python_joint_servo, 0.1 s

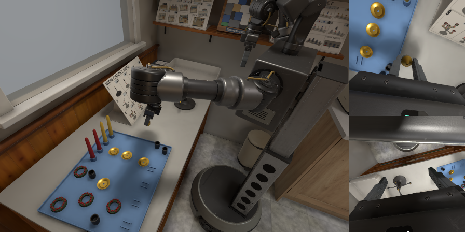R joints 154 3 -84 124 -46 52 -138, 210 15 463, 0 0 -100, -26 97 0, 110. L joints 102 50 -116 117 -72 -16 3, 499 372 138, 23 12 -97, 47 -88 0, 29. Torso joints 765. Base. Camera 0 866 766, 43 -64 -64, -79 -61 8
right.servo_j([2.680, 0.057, -1.468, 2.167, -0.808, 0.915, -2.411])
right.gripper.move(0.110)
left.servo_j([1.780, 0.870, -2.032, 2.035, -1.258, -0.273, 0.055])
left.gripper.move(0.029)
torso.move(0.765)
base.move(0.000, 0.000, 0.000)

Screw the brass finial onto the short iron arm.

right.servo_j([2.681, 0.059, -1.467, 2.166, -0.808, 0.918, -2.412])
left.servo_j([1.801, 0.740, -2.025, 2.060, -1.254, -0.248, 0.085])
left.gripper.move(0.019)
torso.move(0.764)
base.move(0.000, 0.000, 0.001)
